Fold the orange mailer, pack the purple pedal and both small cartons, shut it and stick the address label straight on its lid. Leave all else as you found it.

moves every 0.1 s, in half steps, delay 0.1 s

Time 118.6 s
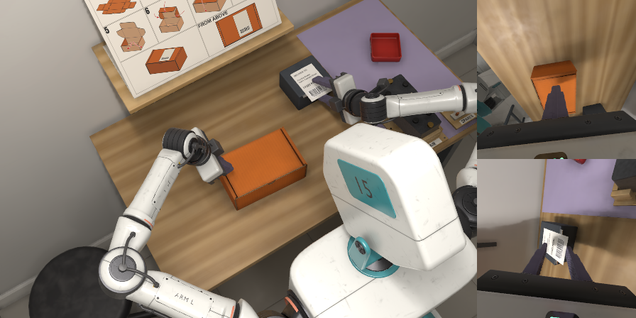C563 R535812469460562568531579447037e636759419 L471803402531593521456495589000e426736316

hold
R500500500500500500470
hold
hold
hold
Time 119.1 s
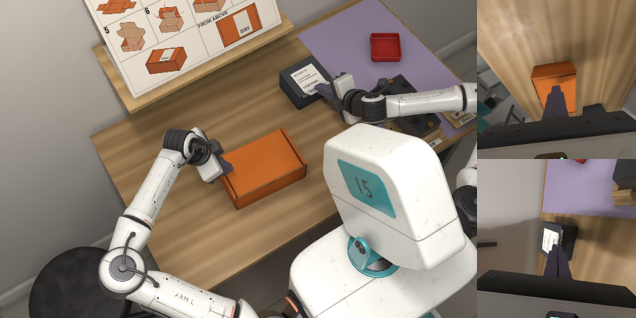C563 R535812469460562568531579447000e636759419 L471803402531593521456495589000e426736316

hold
hold
R501498498
R501490498
R501472498
R502440497
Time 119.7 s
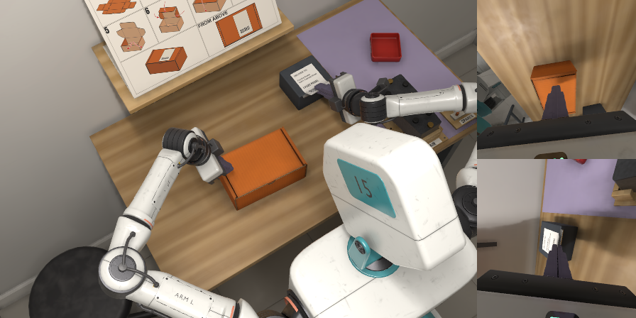C563 R535812469460562568531579447000e636759419 L471803402531593521456495589000e426736316

R501414491
R493412477e493460500
R482424459
R469454438501502498500
R458480422500504500500
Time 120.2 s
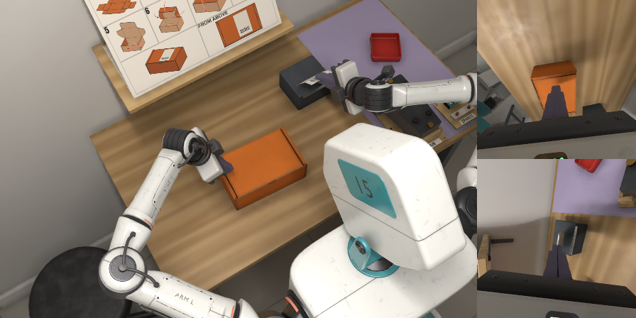C563 R534792464460562568531579447000e636751419 L471803402531593521456495589000e426736316

R450494415500504500500
R450496415
R452496416500502500500
R452494416500504500500e400474516
R451496413500504500500
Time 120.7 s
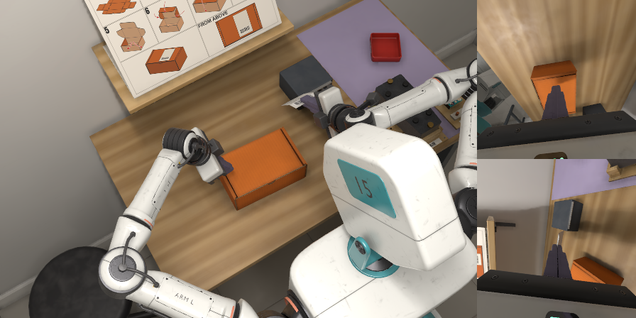C563 R521789442462562569530579446000e616747425 L471803402531593521456495589000e426736316

R451496413
R449498417500502500500e385478491
R444500421500504500500e384458476
R436508432e390440459
R432514446500502500500e403450455
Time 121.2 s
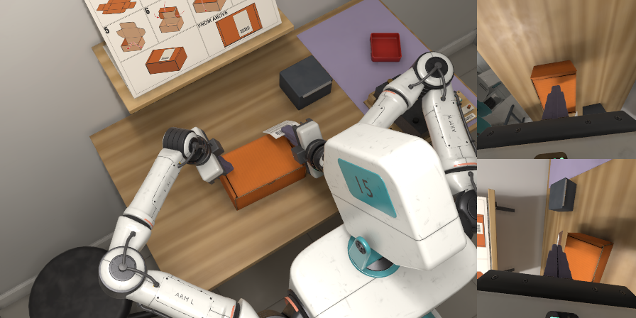C563 R507788419464561571528579445000e585739424 L471803402531593521456495589000e426736316

R455510469e443474471
Re483494490
R500502500
hold
R497502501
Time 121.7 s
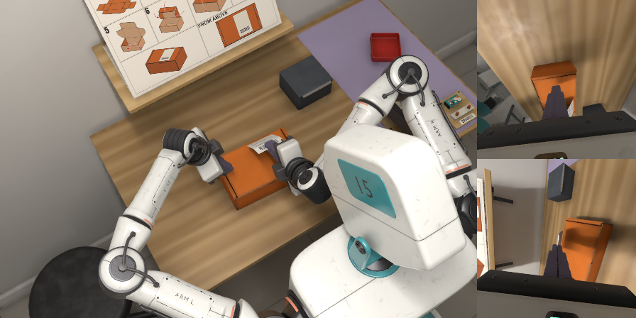C563 R498790412465561571527579445000e571732417 L471803402531593521456495589000e426736316

R497518505
R498534508
R499534502
R502524492 L502500504
R506520485 L513504521495500504500
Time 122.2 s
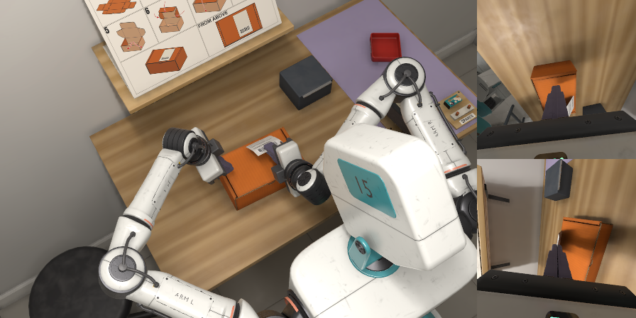C563 R498796413465561571527579445000e570735418 L471803402531593521456495589000e426736316

R510524483 L524508542493500508500
R510530483 L532510551491500511500
R507532483e481496489 L532508551491500511500
R505532487e484484488 L534508548494500510500
R505530491e486496492 L539510544494500510500
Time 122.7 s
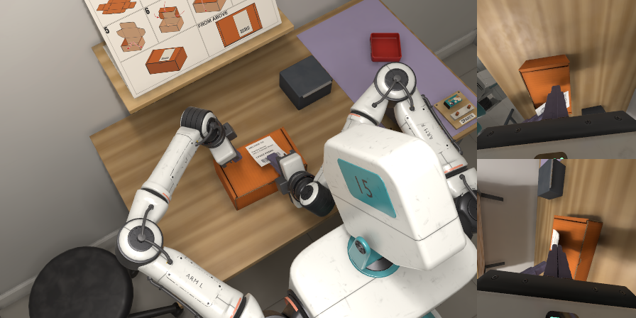C563 R500803408465561571527579445000e566737417 L478804412525596515456498590000e435734331

R503526495e491508499 L546512536493500512500
R502520497e493512500 L550516529491500511500
R501510498e497504501 L546524525492498509500
L539532521495498509500
L523530511497500505500
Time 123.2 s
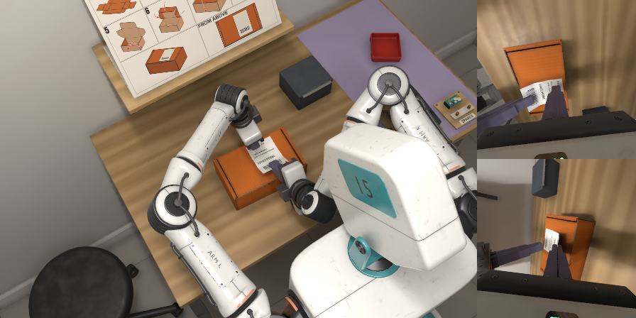C563 R500809407465561571527579445000e563738415 L490809421515599507456500590000e450734347

L507524504
L497518501
R500502500498500499515 L497518501
L497520501
hold
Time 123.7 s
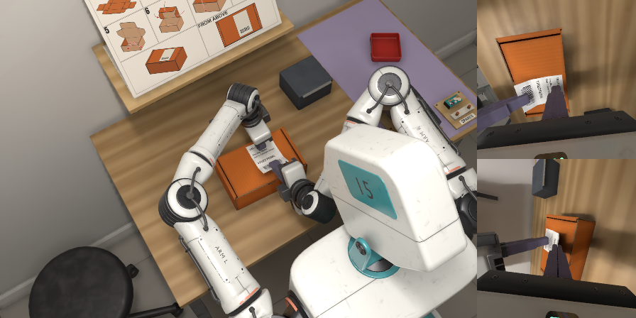C563 R500809407465561571527579445000e564738416 L493812423513599506456500590000e454736351

R500500500500500500500
L498520499499500502500
hold
R500500500
R502498492
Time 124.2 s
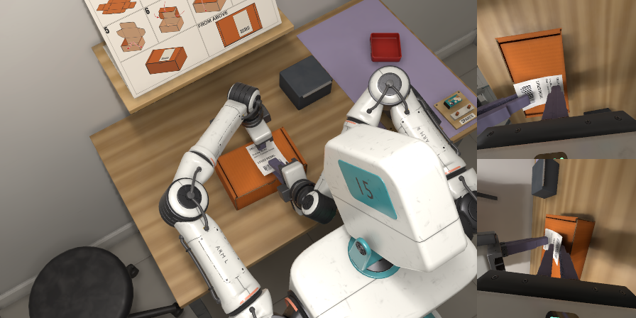C563 R501809406465561571527579445015e564738416 L493813423512599506455500590000e454736351

R507492483
R512480475e490472485
R514470471e491454476
R508478482e496466484
Re499488495
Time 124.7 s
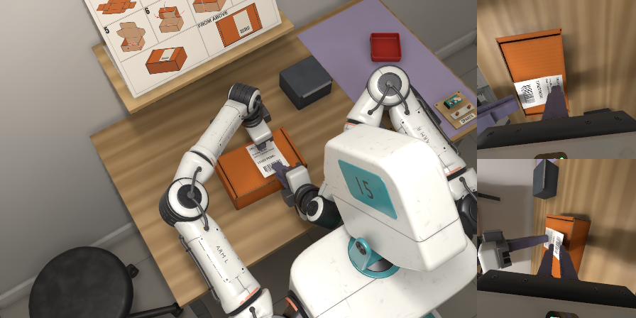C563 R503804401465561571527579445015e562732412 L493813423512599507455499590000e454736351

hold
R499502502
hold
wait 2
R496502502
hold
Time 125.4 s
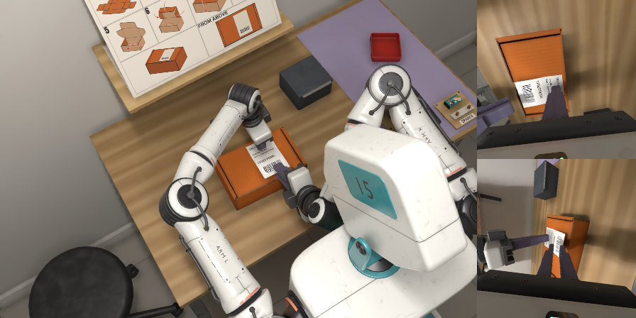C563 R504803400465561571527579445015e561731412 L493813423512599507455499590000e454736351

hold
hold
R529484514493498496500 L498504499
R560466528488494493535 L501492494
R571466544486492492500 L515490467e486476480
R567478551488492493500 L530494441e478468471
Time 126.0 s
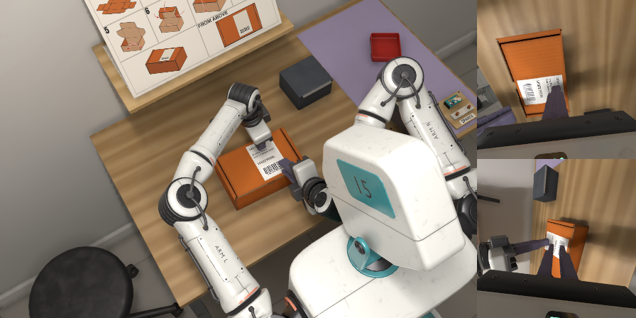C563 R509800403465565567531576442015e572728416 L493812422512599506456500590000e454735350

R564486556488492493500 L522510455
R565488559487494490500 L507520483
R564488561487494490500 L500520500
R564488561486494492500 L500516500
R563488562486492492500 L500504500
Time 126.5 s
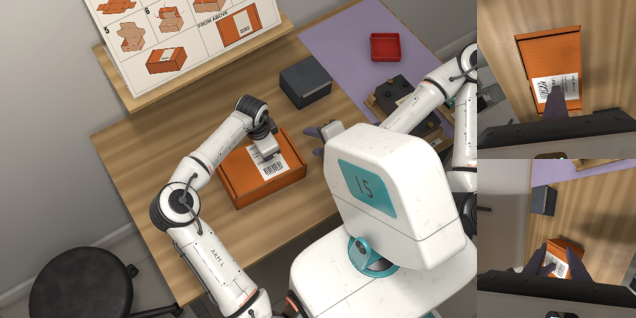C563 R527795418466576556540566436050e611730422 L497813414512599507455499590000e451731346

R563488562486492492500 L503492495
R564488561489494491500e595530465 L516490468
R561488554491494492500e573524466 L528494444
R538492534494496494500 L521508457
L507520483
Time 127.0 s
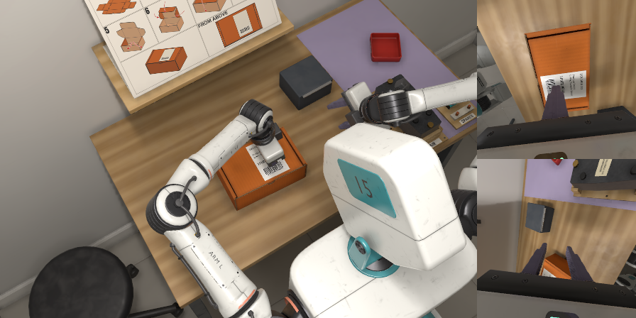C563 R544792434468584544549554432050e641739413 L500812408512599506456500590000e449729344

L499522497
L497518501
R499502502500500500500
hold
hold
